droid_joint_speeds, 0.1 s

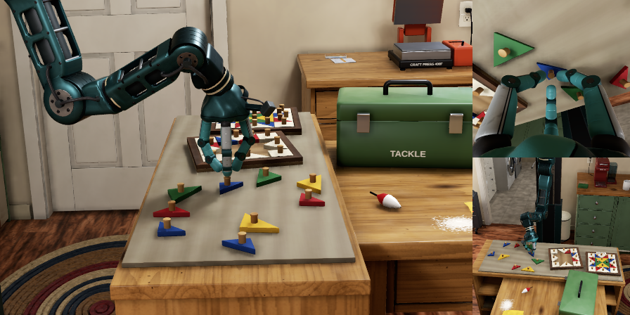R joints 17 11 109 30 -91 138, 466 -64 958, 0 0 -100, -84 -54 0, 21, tips 0 -19 153, 17 10 152, -16 9 152. Torso joints 786. Base. Camera 524 -1511 1407, -3 96 -29, 100 2 -3

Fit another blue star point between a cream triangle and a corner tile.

[0.00, -0.06, -0.16, 0.00, 0.19, -0.11, 0.89, 0.000, 0.030, 0.000, -0.016, -0.013, 0.010, 0.016, -0.015, 0.010, 0.000, 0.000, 0.000, 0.00]
